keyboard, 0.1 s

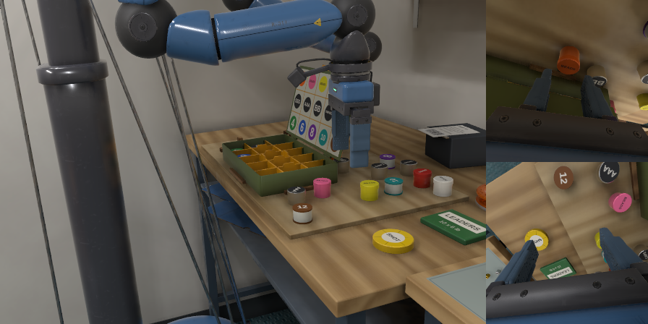R 169 239 767, 0 100 0, -9 0 100, 94. L 204 302 1085, -36 91 -19, 48 0 -88, 46. Base. Camera 376, -2 31 95, 100 6 0

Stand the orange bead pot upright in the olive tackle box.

L> a1 f5 s1
